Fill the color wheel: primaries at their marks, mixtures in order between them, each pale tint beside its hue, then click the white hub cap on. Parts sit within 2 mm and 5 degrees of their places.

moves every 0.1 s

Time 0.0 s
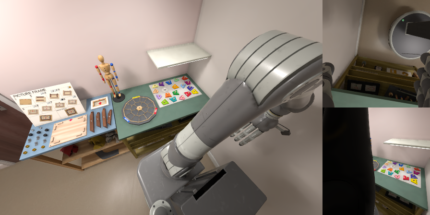C553 R628650320500600500415500448152t500408676i530590678m500590678r470590678e549530292

hold
Ri500503499r500503499
Ri500513494r500513494
Ri500520490r500520490
Ri500528482r500528482
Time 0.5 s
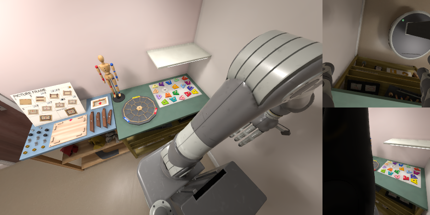C553 R628650320500600500415500448152t500408676i530605671m500590678r470605671e549530292

Ri500522485r500522485
Ri500515489r500515489
Ri500507494r500507494
hold
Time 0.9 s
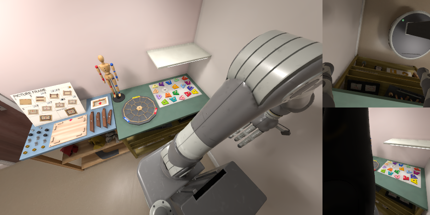C553 R628650321500600500415500448152t500407676i530624658m500590678r470624658e549530292

Rt500501500i500501499m500499500r500501499
R497499502500499500500t500509500m500491500
R494498505500496500500t500512500m500488500
R487495510500492500500t500511500m500489500
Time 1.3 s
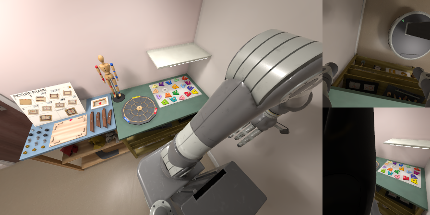C553 R626649322500600500417500444140t500417677i530622659m500580679r470622659e548529292

R480493515500489500500t500509499m500490499
R472490520499485500500t500508499m500489499
R466488525499480501500t500507500m500489500
R461486530500477501500t500507500m500488500
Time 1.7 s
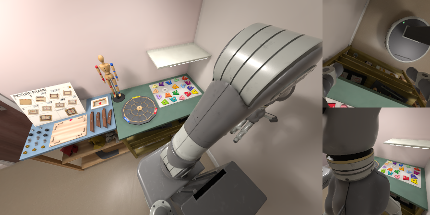C553 R615645330500600499432499427121t500425676i530623659m500569678r470623659e540527290

R458485532500475501500t500507500m500488500
R456484534499474501500t500508500m500488500
R456484534499474501500t500508500m500488500
R456484534499475501500t500508500m500488500
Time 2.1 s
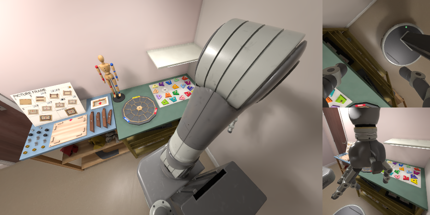C553 R594637347500600498470498405096t500434676i530623659m500553678r470623659e530525287

R456484534500475501500t500509500m500488500
R456484534500474501500t500509500m500488500
R455485534499474501500t500510500m500488500
R455485534499474500500t500510500m500488500
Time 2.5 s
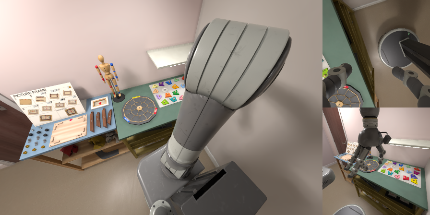C553 R576631360500600497505497400075t500442676i530623659m500541678r470623659e525525286

R456484534500475500500t500510500m500488500
R456484534500475501500t500511500m500495500
R457484533499474501500t500511500m500495500
R457485534499474500500t500512500m500496500
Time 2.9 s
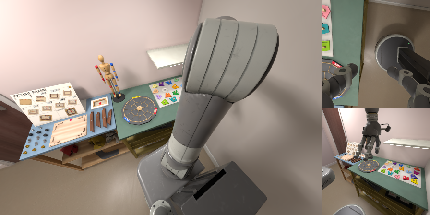C553 R556624375502600496544495410054t500453676i530623659m500531678r470623659e523525289

R455485534500475500500t500512500
R457485532500476501500t500513499m500498500
R461486530500477501500t500504499m500494499e506503516
R467488526500480500500t500511497i500499501m500482495r500499501
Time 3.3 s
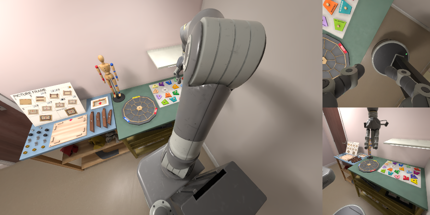C553 R535617391504600496577494436036t500466676i530623659m500525678r470623659e525526296

R474490520500485500500t500502500i500502498m500498500r500502498
R479493514501489501500t500510498i500499500m500492497r500499500
R487495510501492501500t500501501i500503497m500511502r500503497
R493497506500495500500i500504496r500504496
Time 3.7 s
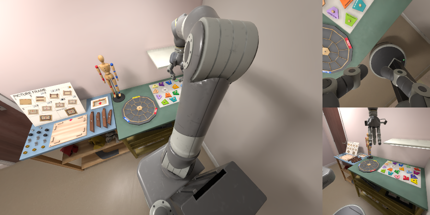C553 R528614396505600497586495448023t500472675i530619662m500518676r470619662e526527301

R497499503500498500500i500503497r500503497
Ri500503497m500504501r500503497
R500500500
Ri500503497r500503497
hold
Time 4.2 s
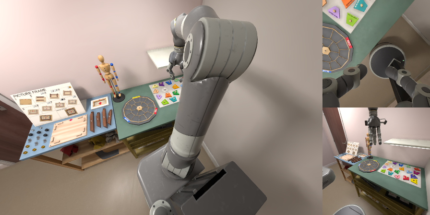C553 R527614397505600497586495450034t500471676i530618663m500527678r470618663e526527302

Ri500503497r500503497
Ri500503497r500507494
R500503500e501504500
R500508500e501508500
R500511500e500512500
